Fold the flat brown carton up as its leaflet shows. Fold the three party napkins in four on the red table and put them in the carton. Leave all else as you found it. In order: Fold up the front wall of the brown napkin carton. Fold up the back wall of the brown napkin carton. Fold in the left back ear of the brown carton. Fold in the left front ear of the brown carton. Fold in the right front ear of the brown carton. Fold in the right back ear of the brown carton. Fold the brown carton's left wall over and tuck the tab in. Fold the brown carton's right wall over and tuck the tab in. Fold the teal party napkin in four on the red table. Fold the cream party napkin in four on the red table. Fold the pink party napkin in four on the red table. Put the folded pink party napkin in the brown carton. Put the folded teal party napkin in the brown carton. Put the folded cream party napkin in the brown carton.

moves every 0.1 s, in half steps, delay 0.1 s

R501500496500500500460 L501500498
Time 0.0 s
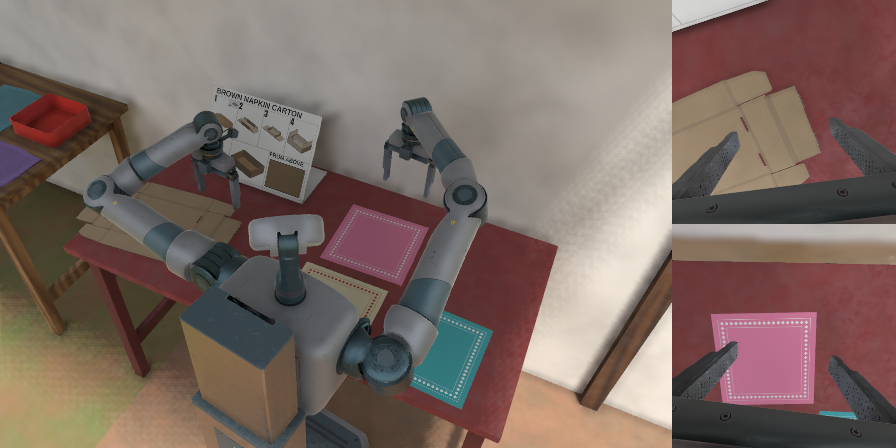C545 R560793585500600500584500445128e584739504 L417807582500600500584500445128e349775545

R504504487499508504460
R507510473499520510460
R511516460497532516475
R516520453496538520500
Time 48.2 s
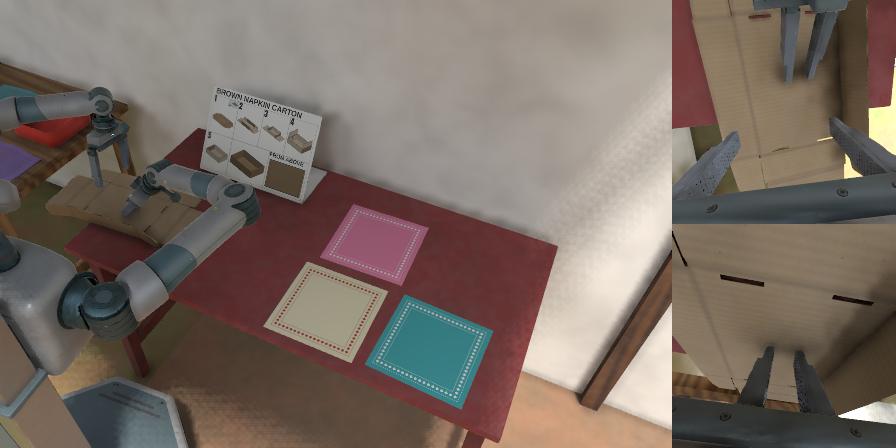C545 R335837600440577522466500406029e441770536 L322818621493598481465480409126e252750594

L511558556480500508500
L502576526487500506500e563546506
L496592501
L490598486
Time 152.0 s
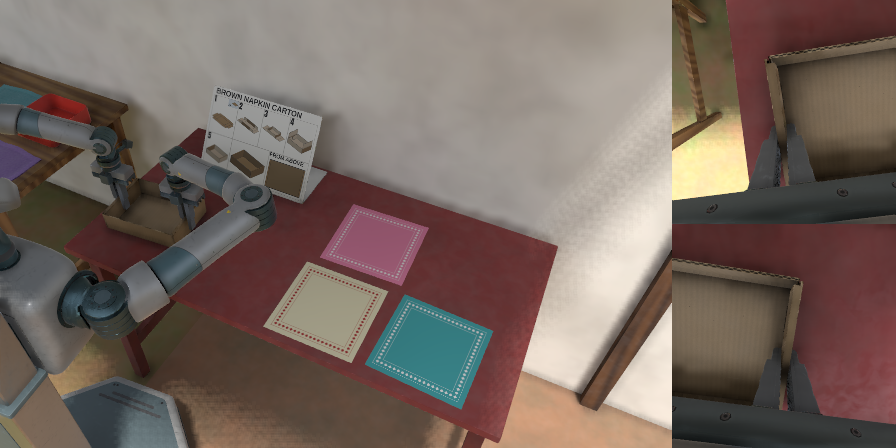C545 R390835580500600500594500465009e453762524 L331836602500600500594500465009e250743592

R498508499
R498512499
R498514499
R498518499
hold
R498518499500500500504
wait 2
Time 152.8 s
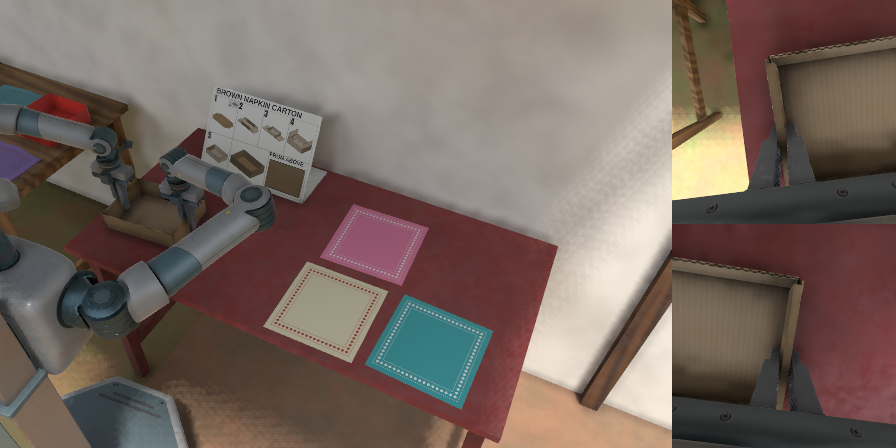C545 R390838580500600500594500465013e453763525 L331836602500600500594500465009e250743592

hold
hold
hold
hold
R498496499500500500507
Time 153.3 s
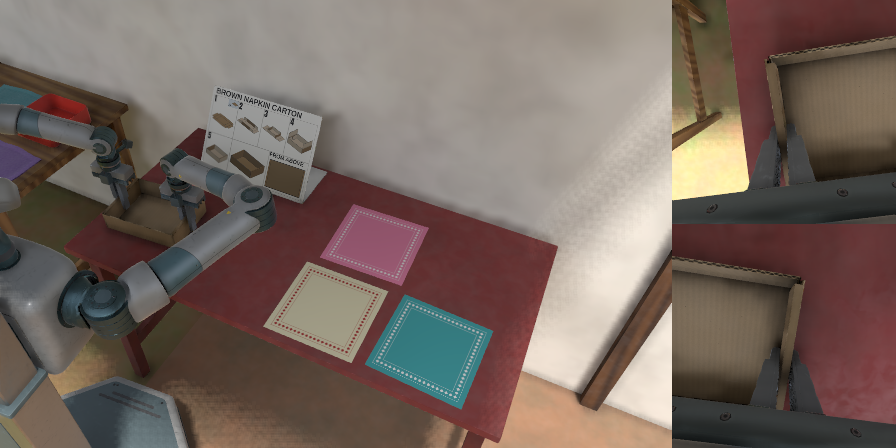C545 R390838580500600500594500465013e453763525 L331836602500600500594500465009e250743592

R496490499
R496472499
R497454497
R498436499
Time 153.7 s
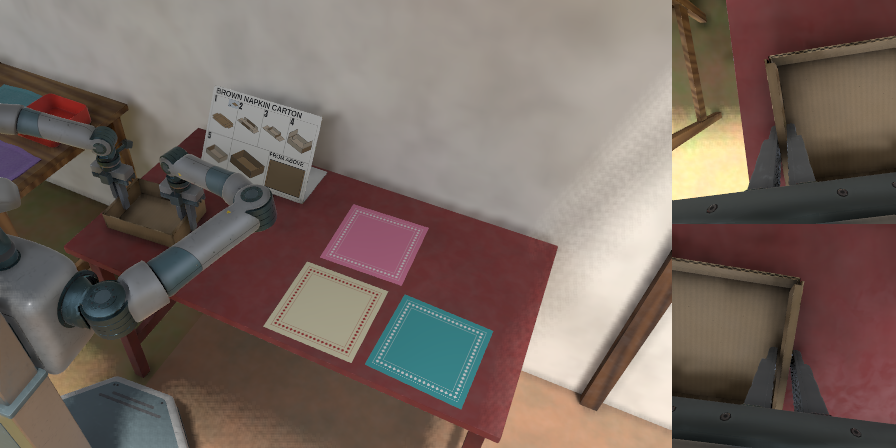C545 R390835580500600500594500465020e453762525 L331836602500600500594500465009e250743592

R496426499
R496428501
R492442499
R494462500
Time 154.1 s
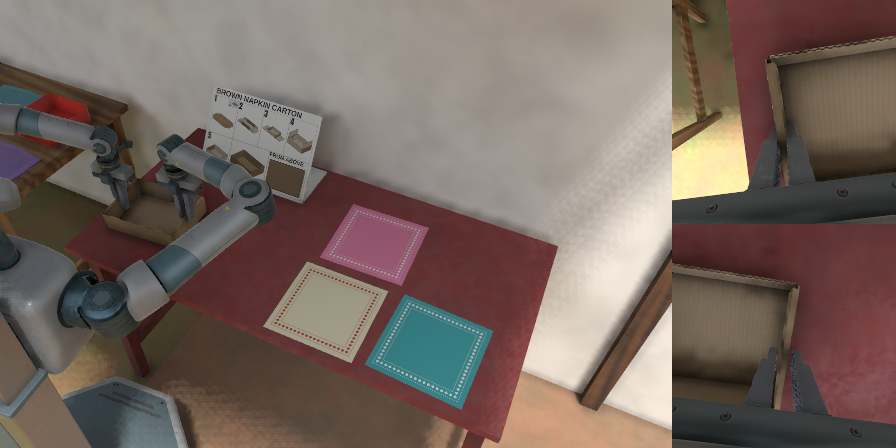C545 R389822580500600500594500465020e453755524 L331836602500600500594500465009e250743592

hold
hold
hold
hold
R498500499500500500480
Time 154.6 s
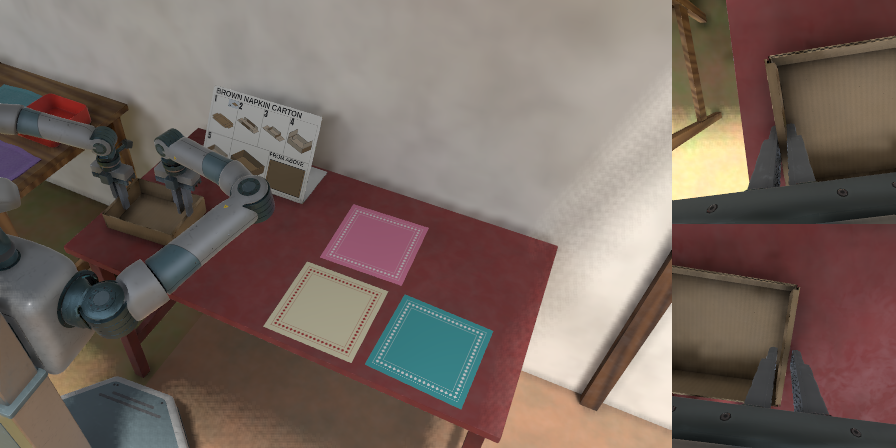C545 R389820580500600500594500465020e452754524 L331836602500600500594500465009e250743592

hold
hold
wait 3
R498504499
R498506499
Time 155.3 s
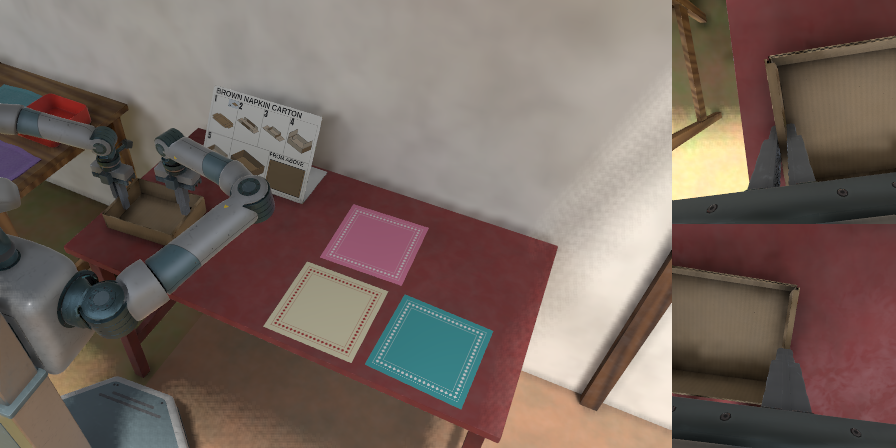C545 R389820580500600500594500465000e452754524 L331836602500600500594500465009e250743592

R498508499
R496508499
R496510499
R496510499
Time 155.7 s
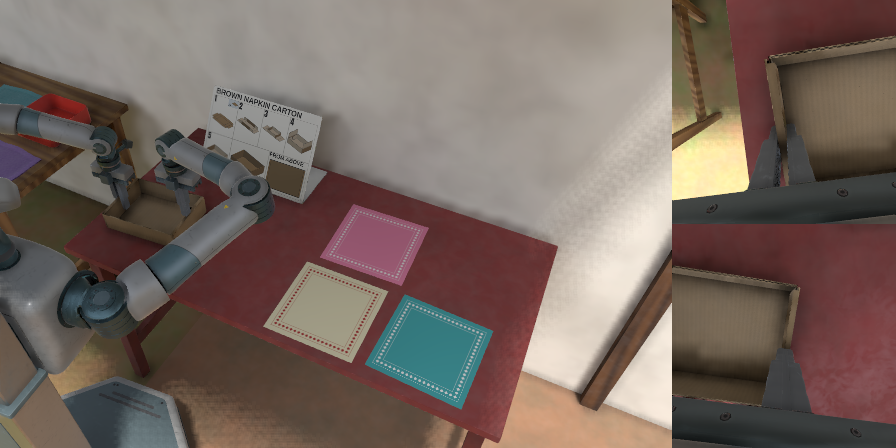C545 R389821580500600500594500465000e452755524 L331836602500600500594500465009e250743592

R498510499
R499510497
R499510497
R499512497
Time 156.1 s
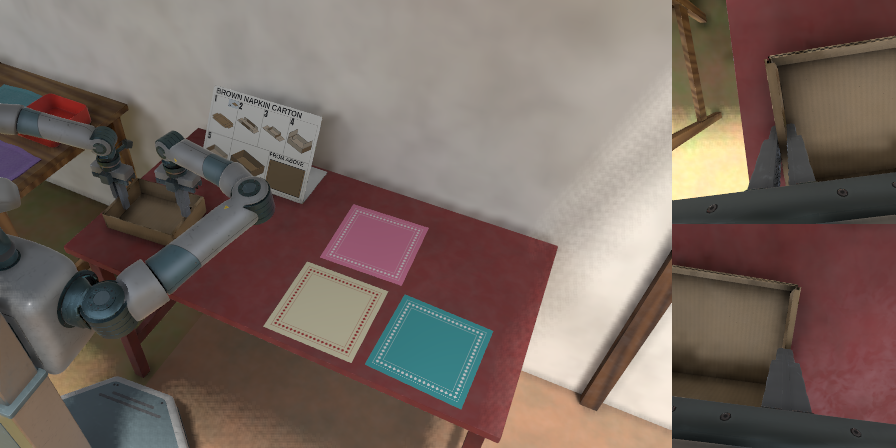C545 R389822580500600500594501465000e452755524 L331836602500600500594500465009e250743592

R499514497
R499516497
R499518497
R499522497
R499524497
R499528497e499506502
R499530497e499506502
R498502499e500498500
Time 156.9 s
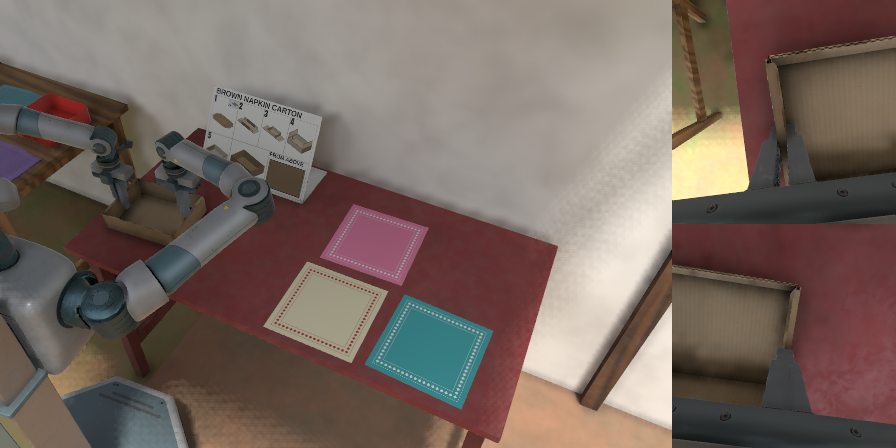C545 R389822580500600500594501465000e452755524 L331836602500600500594500465009e251743592

hold
hold
hold
hold
hold
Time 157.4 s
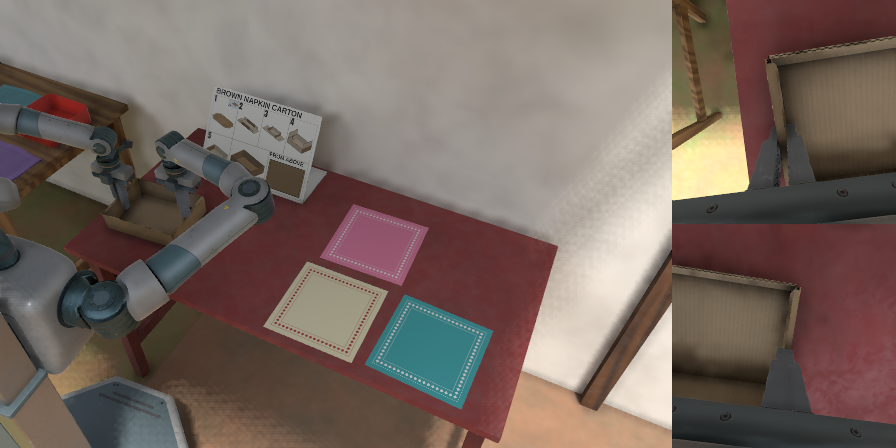C545 R389822580500600500594500465000e452756524 L331836602500600500594500465009e250743592

hold
R499506497
R499508497
R499510497
R499514497
R499516497
R499518497
R499520497
R499524497
R499526497
R499528497
R499532497501502498500
R499534497
